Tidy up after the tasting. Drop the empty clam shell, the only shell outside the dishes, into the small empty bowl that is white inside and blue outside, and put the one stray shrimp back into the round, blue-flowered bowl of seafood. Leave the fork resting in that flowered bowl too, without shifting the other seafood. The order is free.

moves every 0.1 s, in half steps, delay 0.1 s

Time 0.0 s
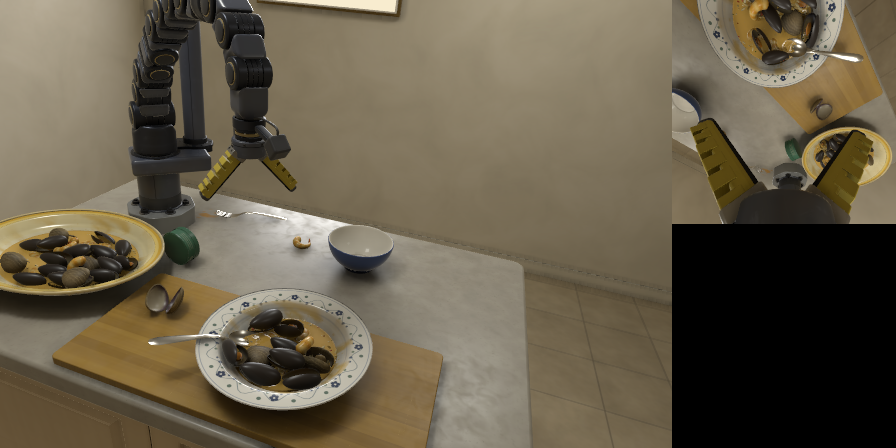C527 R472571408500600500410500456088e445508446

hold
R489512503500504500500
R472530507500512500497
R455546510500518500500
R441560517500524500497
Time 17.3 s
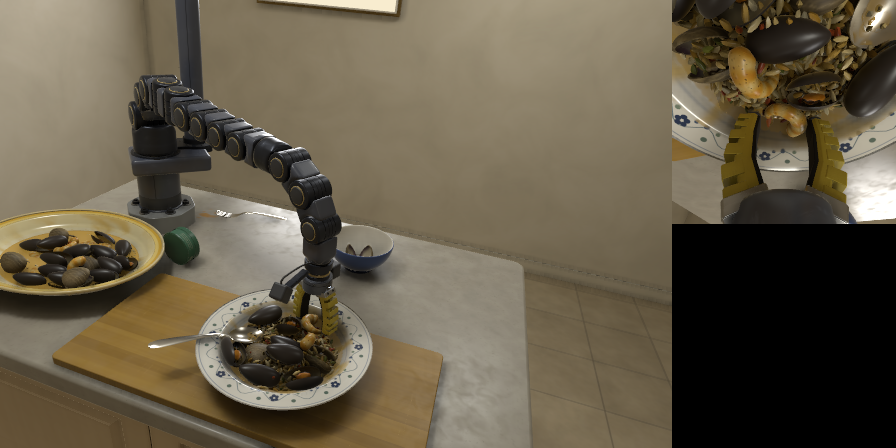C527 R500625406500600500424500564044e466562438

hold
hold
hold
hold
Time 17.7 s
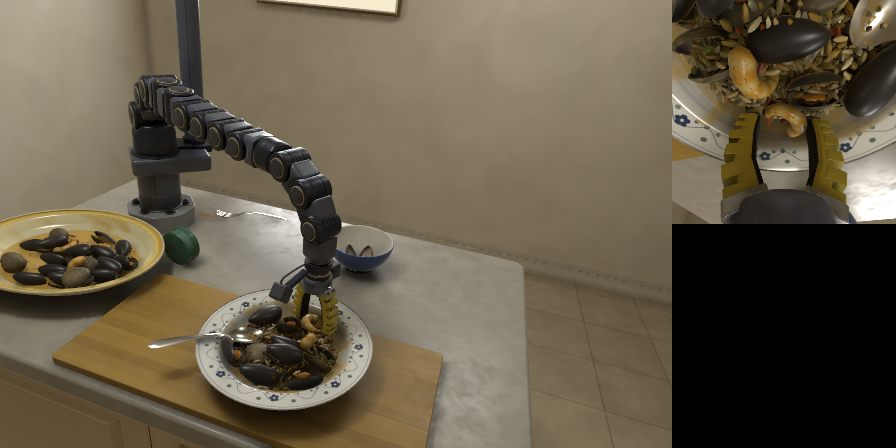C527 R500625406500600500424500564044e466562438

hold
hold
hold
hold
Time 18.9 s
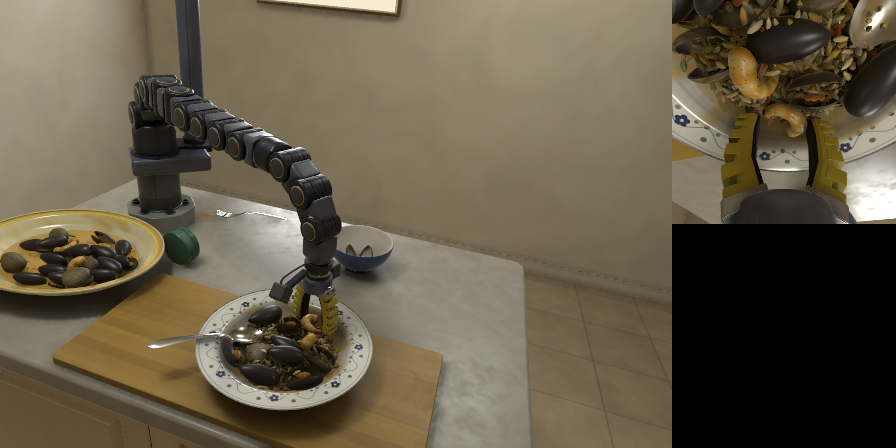C527 R500625406500600500424500564044e466562438

hold
hold
hold
hold
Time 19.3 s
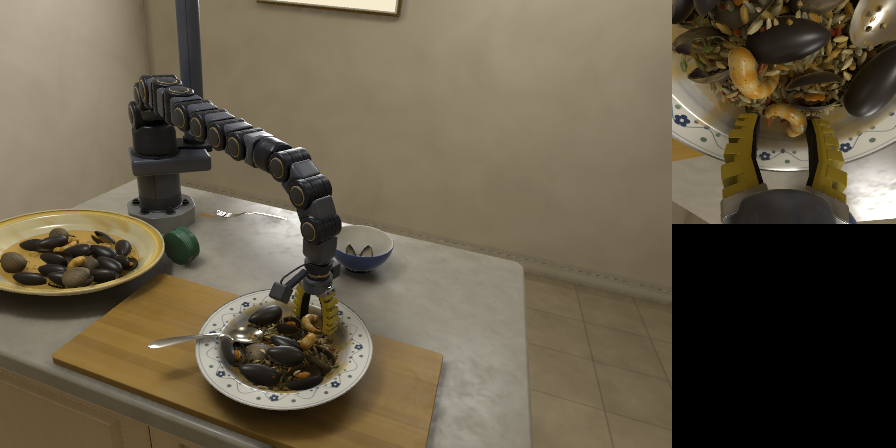C527 R500625406500600500424500564044e466562438

hold
hold
hold
hold
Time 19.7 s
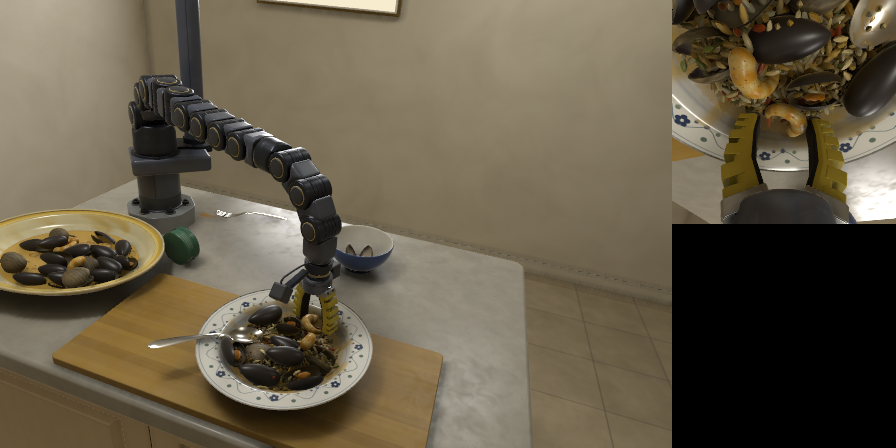C527 R500625406500600500424500564044e466562438

hold
hold
hold
hold
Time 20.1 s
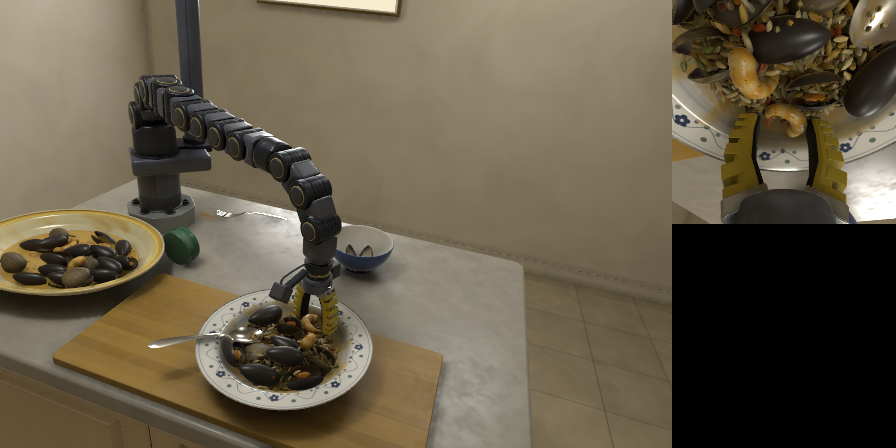C527 R500625406500600500424500564044e466562438

hold
hold
hold
hold
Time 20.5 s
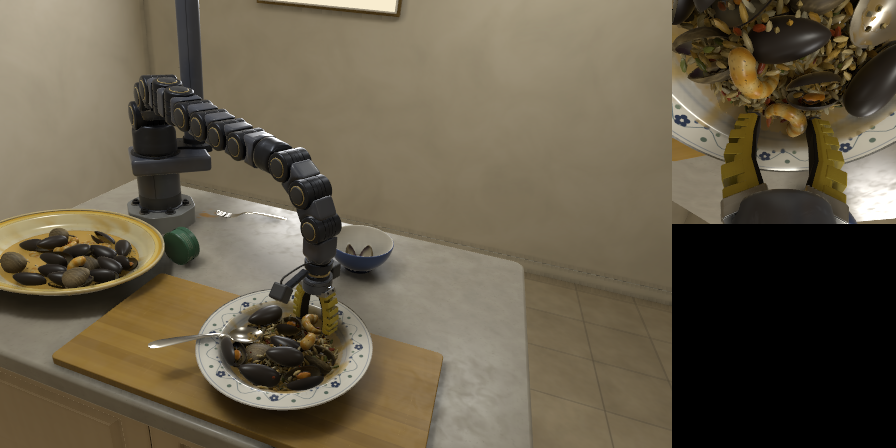C527 R500625406500600500424500564044e466562438

hold
hold
hold
hold
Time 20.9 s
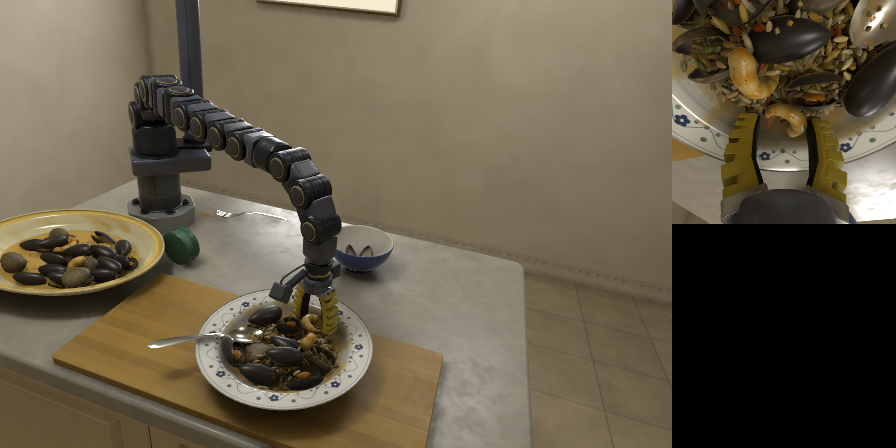C527 R500625406500600500424500564044e466562438

hold
hold
hold
hold
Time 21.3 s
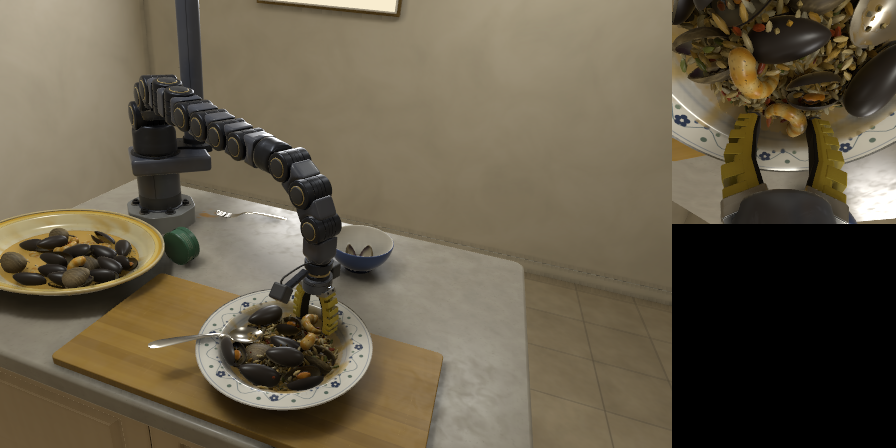C527 R500625406500600500424500564044e466562438

hold
hold
hold
hold
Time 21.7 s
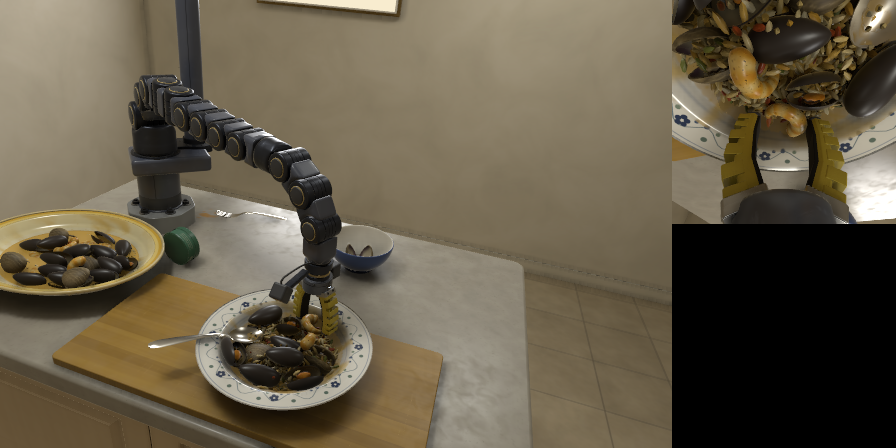C527 R500625406500600500424500564044e466562438

hold
hold
hold
hold
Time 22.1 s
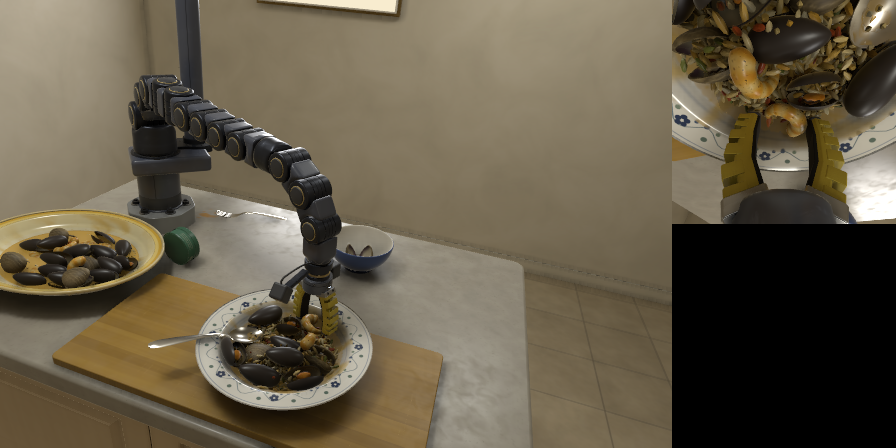C527 R500625406500600500424500564044e466562438

hold
hold
hold
hold
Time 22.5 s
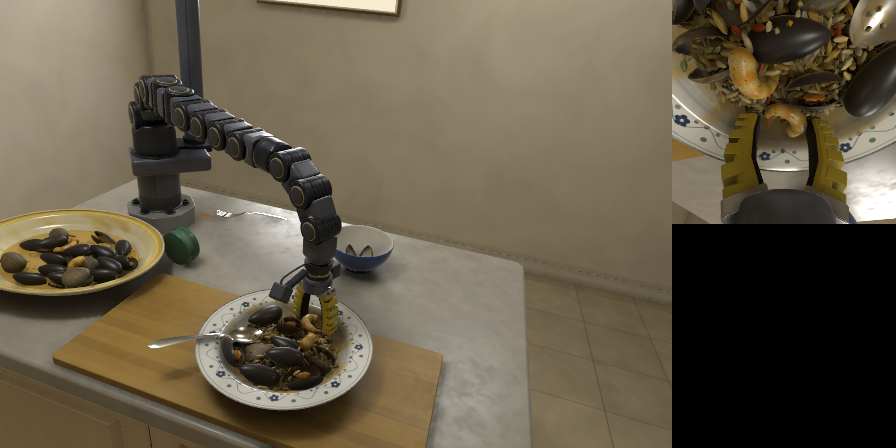C527 R500625406500600500424500564044e466562438

hold
hold
hold
hold
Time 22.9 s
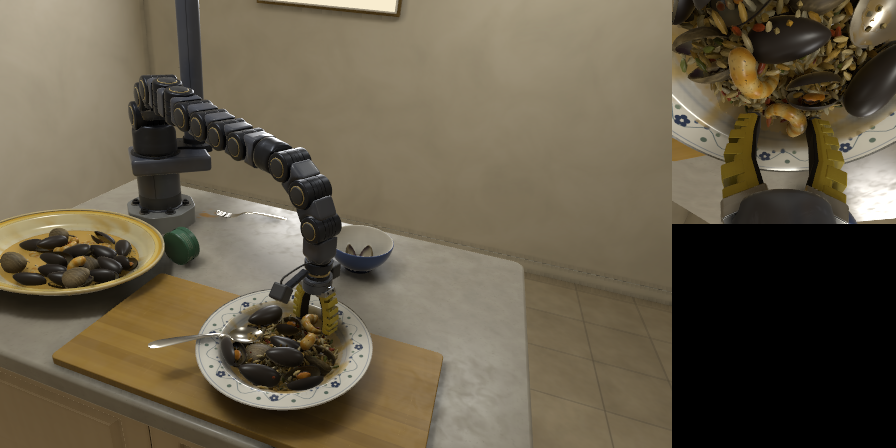C527 R500625406500600500424500564044e466562438

hold
hold
hold
hold
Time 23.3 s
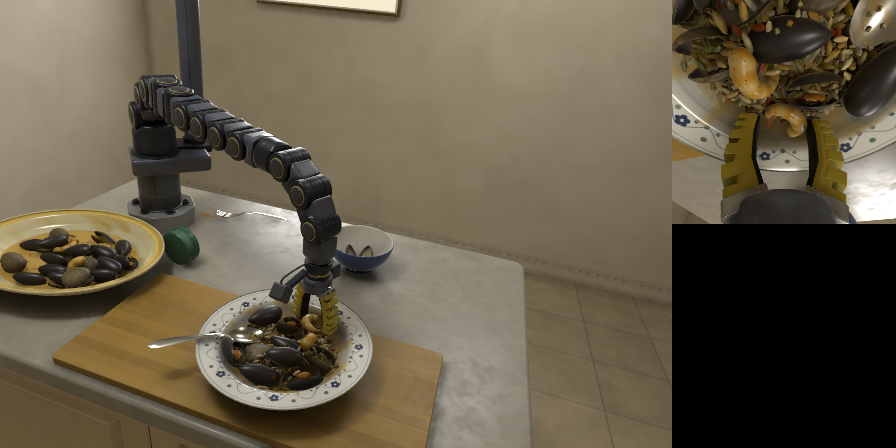C527 R500625406500600500424500564044e466562438

hold
hold
hold
hold
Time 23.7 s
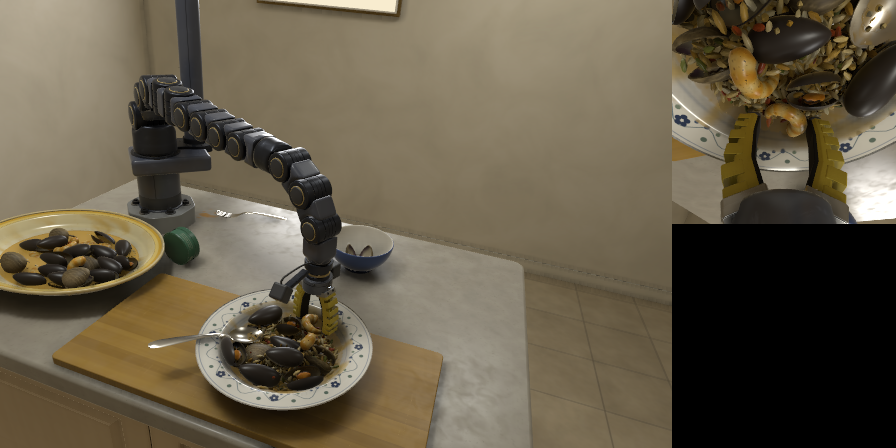C527 R500625406500600500424500564044e466562438

hold
hold
hold
hold
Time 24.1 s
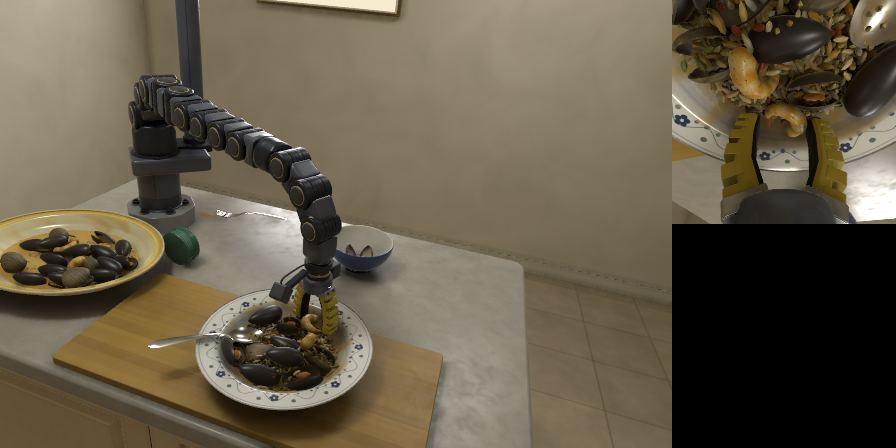C527 R500625406500600500424500564044e466562438

hold
hold
hold
hold
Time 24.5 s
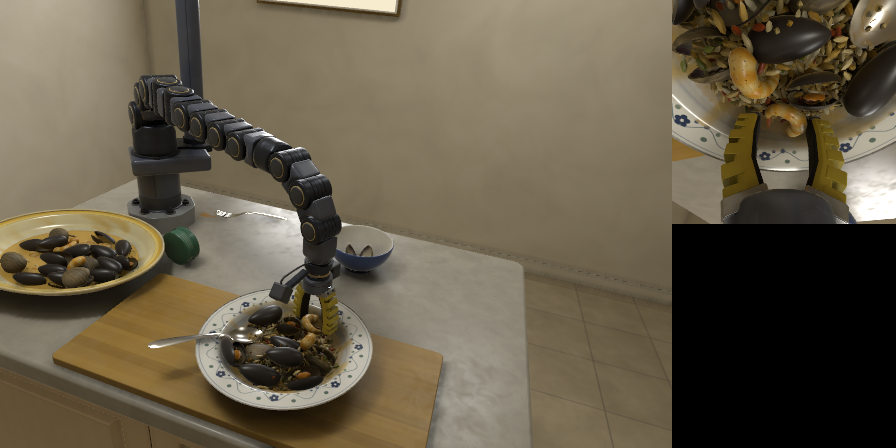C527 R500625406500600500424500564044e466562438

hold
hold
hold
hold
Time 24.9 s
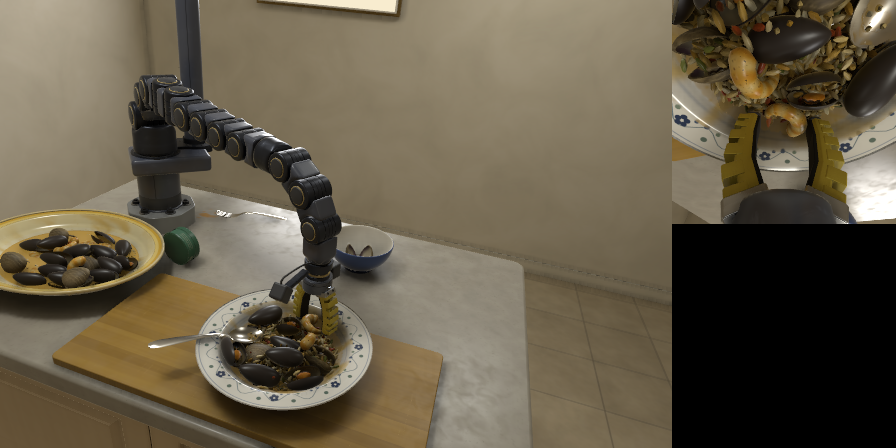C527 R500625406500600500424500564044e466562438

hold
hold
hold
hold
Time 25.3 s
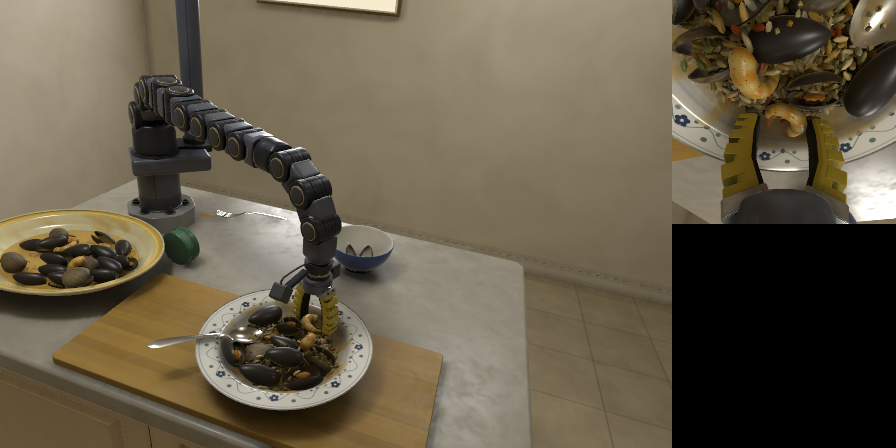C527 R500625406500600500424500564044e466562438

hold
hold
hold
hold
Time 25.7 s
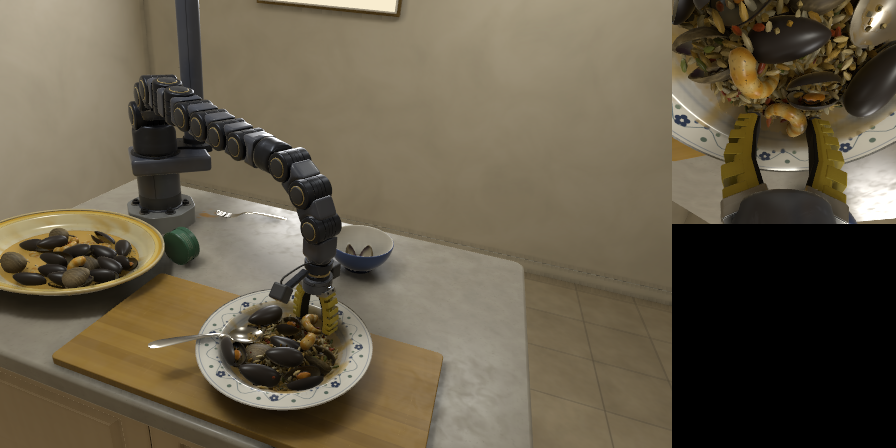C527 R500625406500600500424500564044e466562438

hold
hold
hold
hold
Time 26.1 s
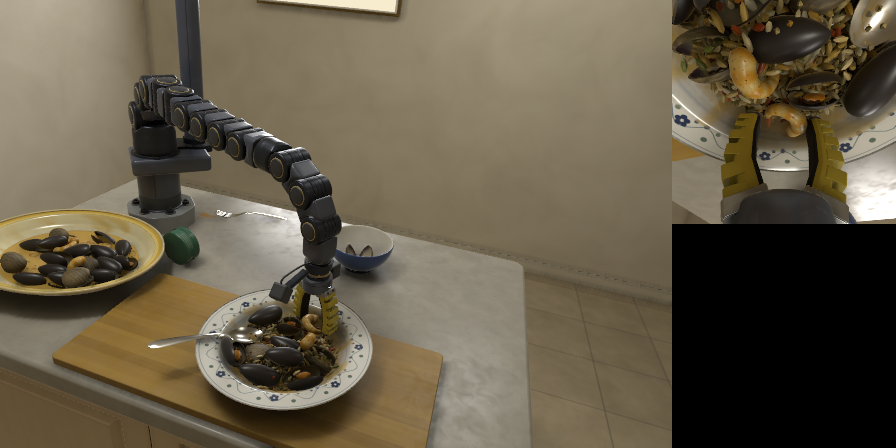C527 R500625406500600500424500564044e466562438

hold
hold
hold
hold
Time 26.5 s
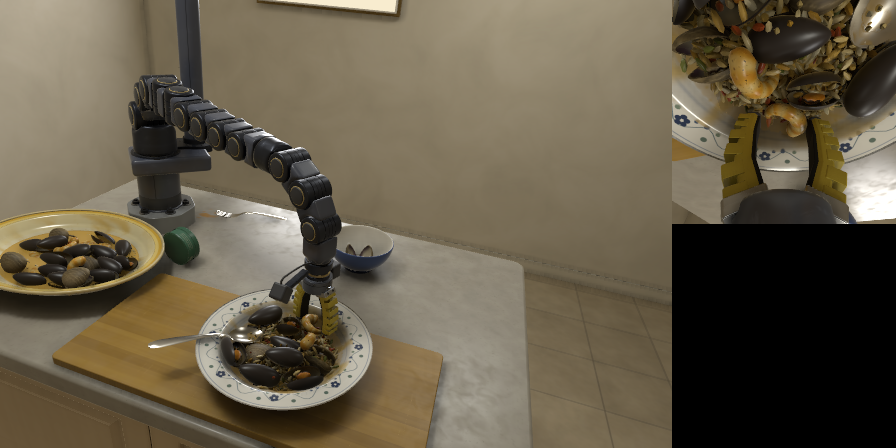C527 R500625406500600500424500564044e466562438

hold
hold
R500468503
R499438507
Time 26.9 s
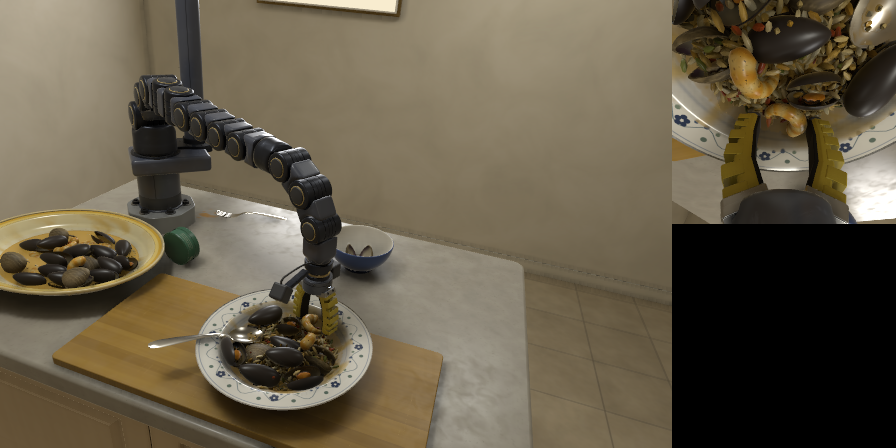C527 R500623407500600500424500564044e466559438

R497428524499504501500e489420512
R491432546500508503496e483414522
R482448565499514504500e485414540
R477474585500518506500e490430558
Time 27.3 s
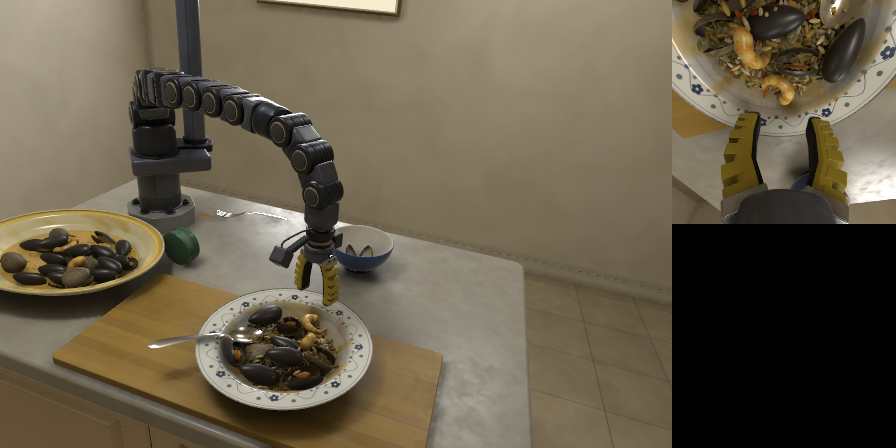C527 R498609416499600499427500569042e463540444

R473494597499522507496e493448575
R471502603497522506500e505456592
R468504606499522507497
R469504608498524509500
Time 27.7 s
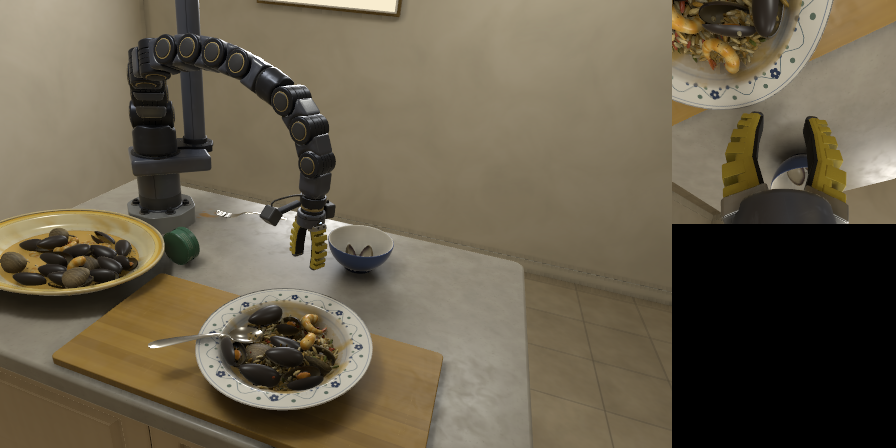C527 R493608435494600498438498578039e465530464

R471502609496524507496
R469502608499524507500
R471502606499522507497
R471502609498522509500
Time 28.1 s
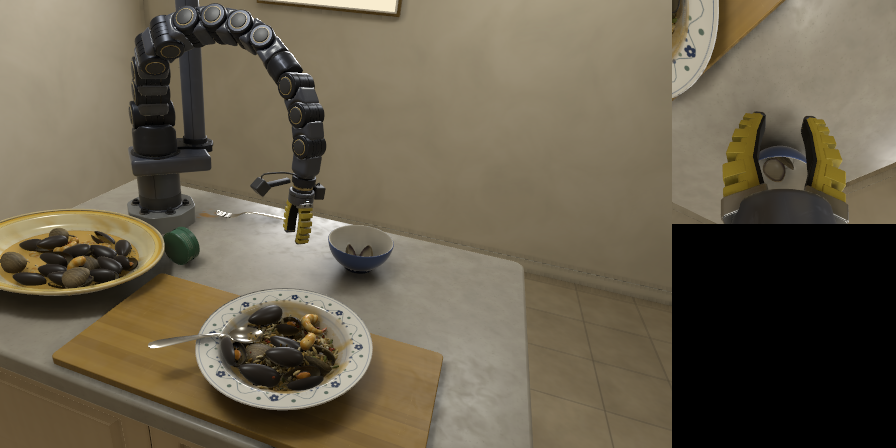C527 R485609461488599497455497589035e469525489

R471502609496524507496
R471502606497524506500
R469502608499522507497
R471502609498522509500
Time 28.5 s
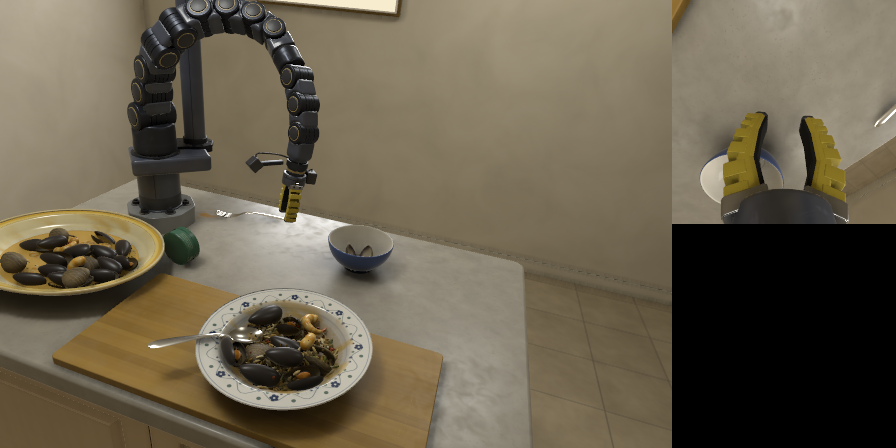C527 R478609485482598497472498596032e468524512

R475502586497518506500e488498576
R488502543499510504500e498490526
Re507486490
hold
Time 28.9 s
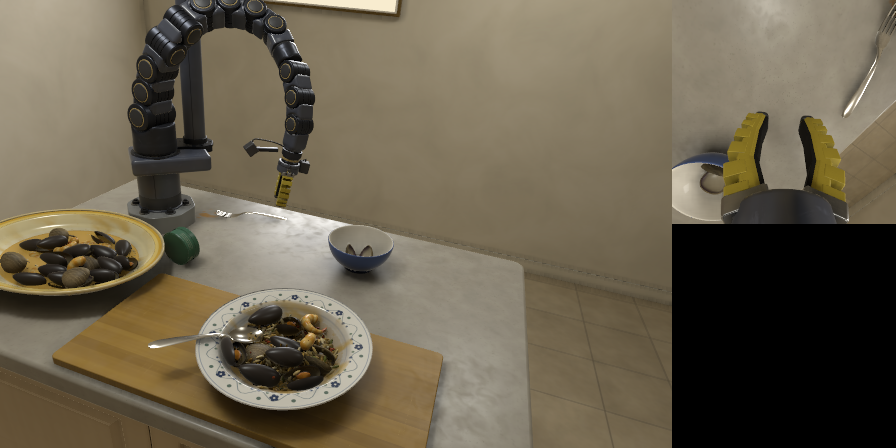C527 R475610496479598497481499598032e467522521

Re505486483
Re505484477
R495502517500502500496
R483506557497512503500
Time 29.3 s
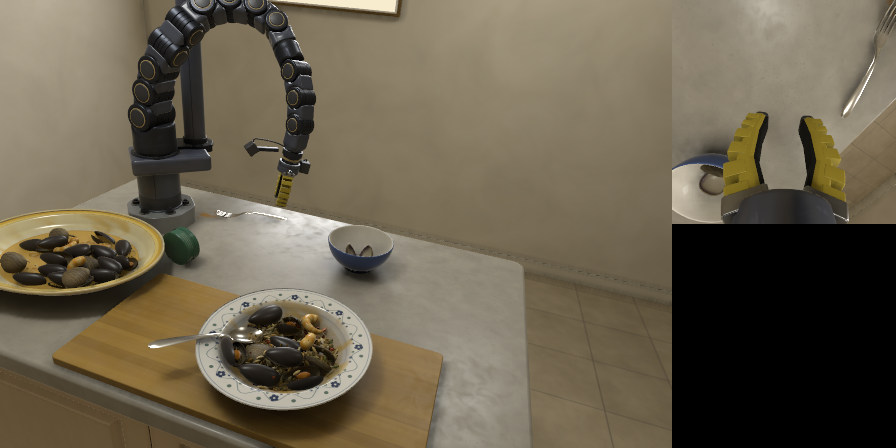C527 R475610498479598498481498598031e468520519

R476506576497518506500e488500560
R484504547e494496527
Re501494496
hold
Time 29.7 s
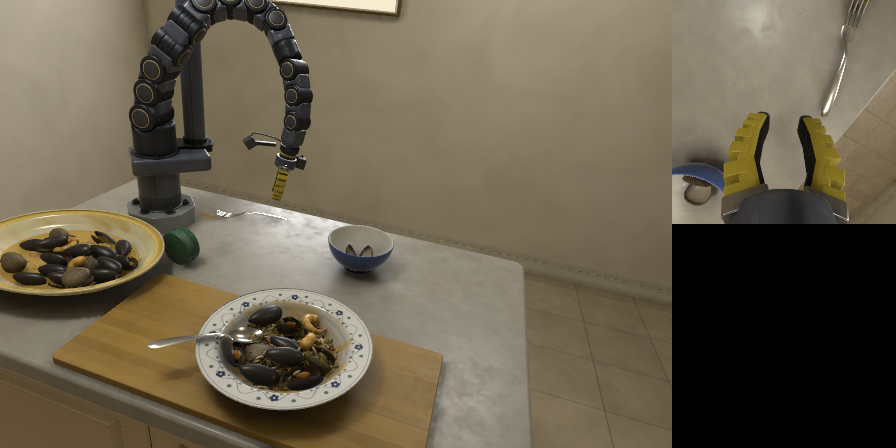C527 R472611508476597498489499599030e467520526

R493508523499504501496e503500506
R479524562499514504500e499514540
R467544584499516504500e497534565
R464560581
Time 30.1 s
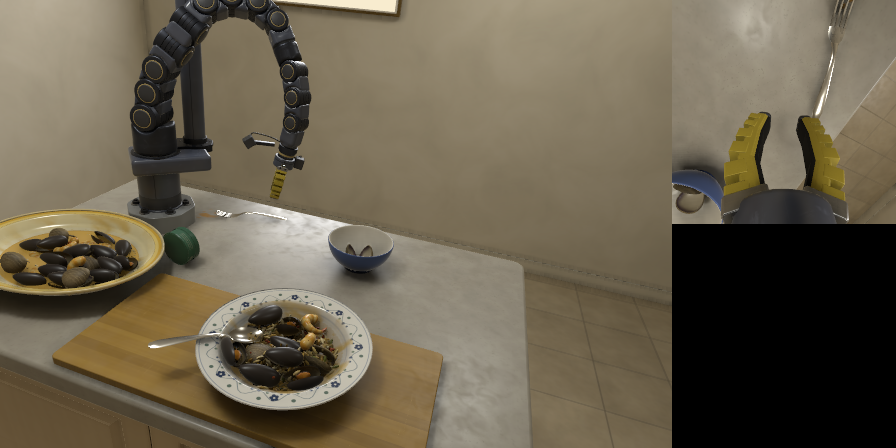C527 R469615517475597499496500600028e467523533

R467562565
R476552544
R486534525
R495514512
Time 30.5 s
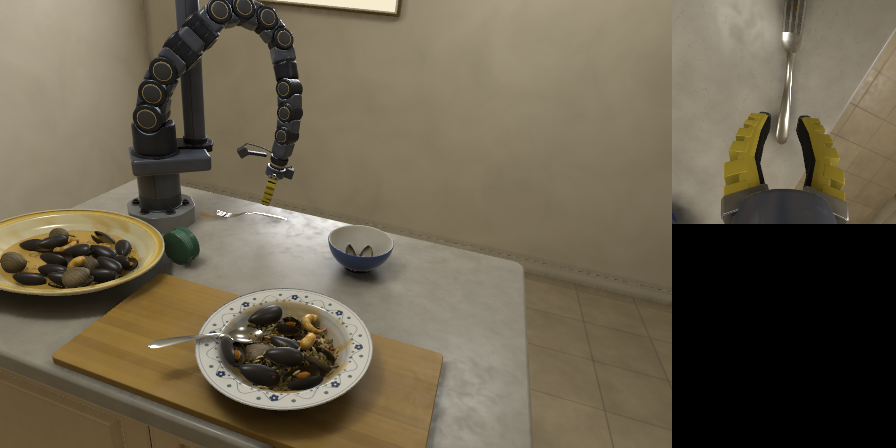C527 R463627529474597499498500600028e469532540

hold
hold
hold
hold
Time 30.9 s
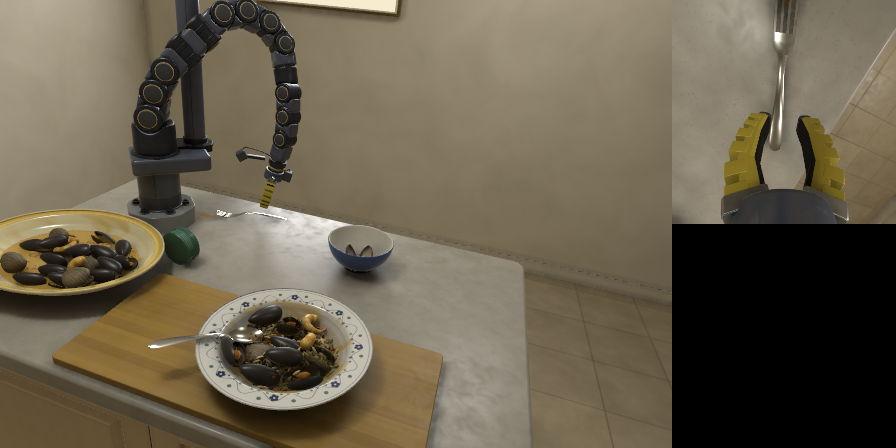C527 R462628530474597500498500600028e469532540

hold
hold
hold
hold
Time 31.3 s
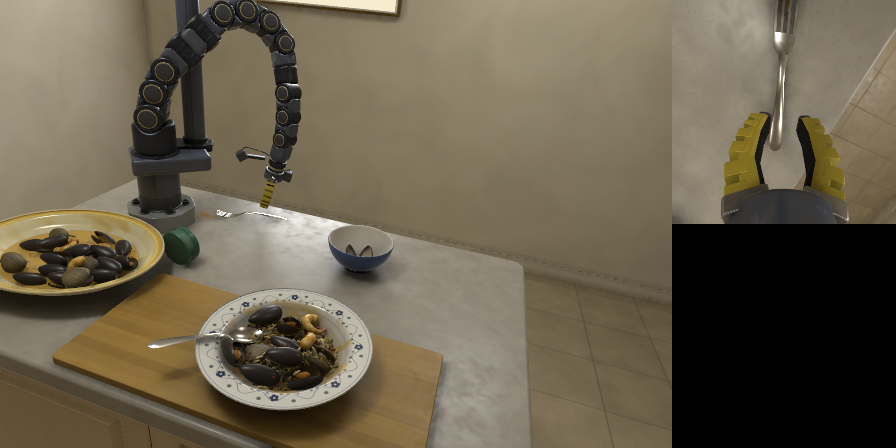C527 R462628530474597500498500600028e469532540

hold
hold
hold
hold
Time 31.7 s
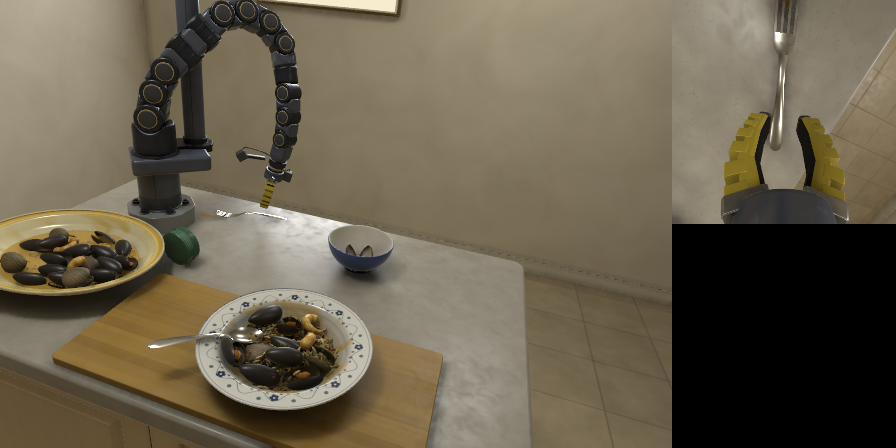C527 R462628530474597500498500600028e469532540

hold
hold
hold
hold
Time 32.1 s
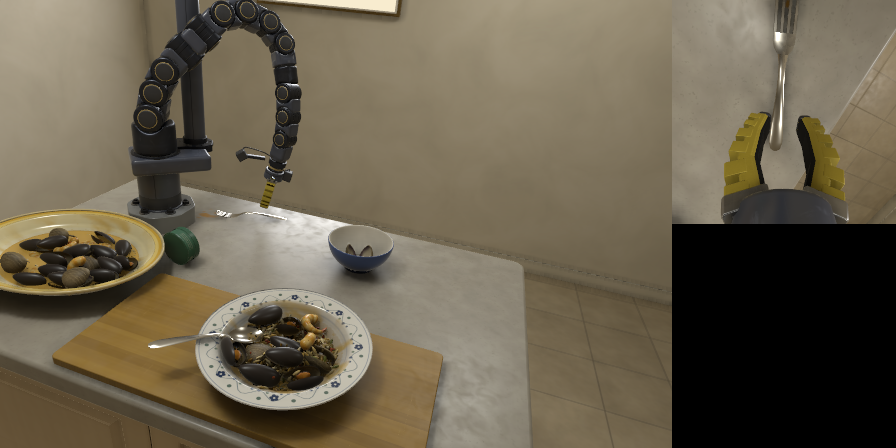C527 R462628530474597500498500600028e469532540

hold
hold
hold
hold
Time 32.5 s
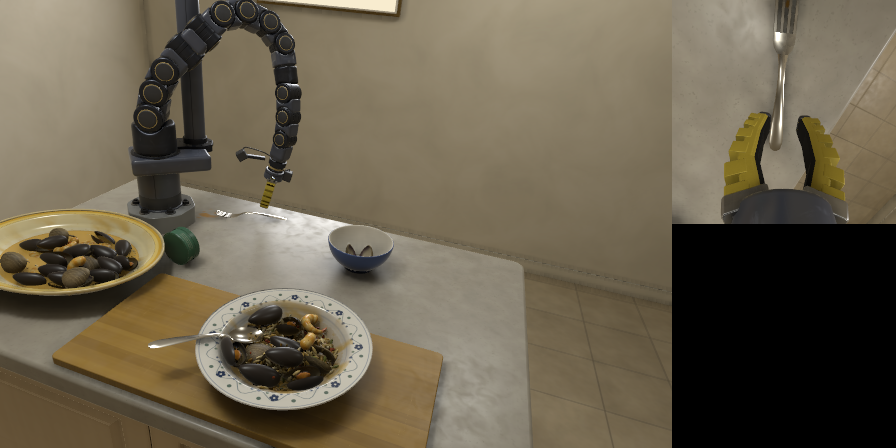C527 R462628530474597500498500600028e469532540

hold
hold
hold
hold
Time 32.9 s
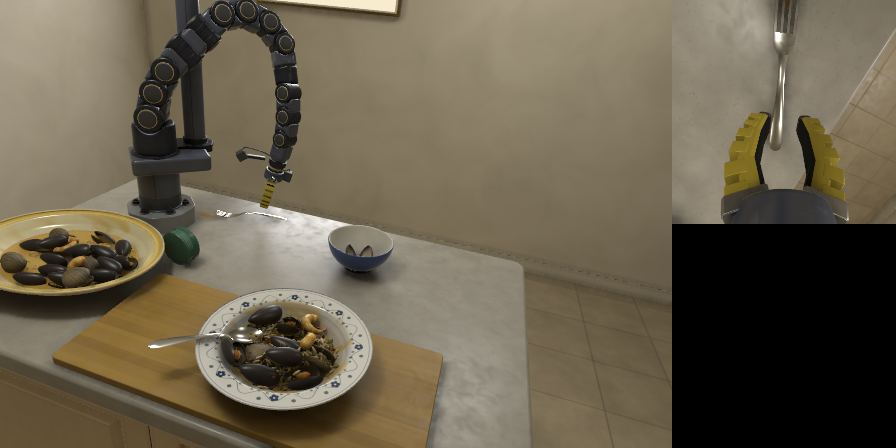C527 R462628530474597500498500600028e469532540

hold
hold
hold
hold
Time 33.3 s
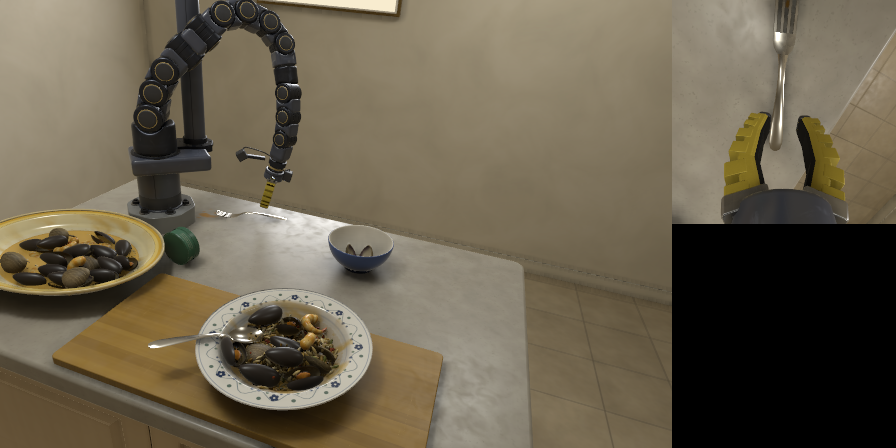C527 R462628530474597500498500600028e469532540

hold
hold
hold
hold
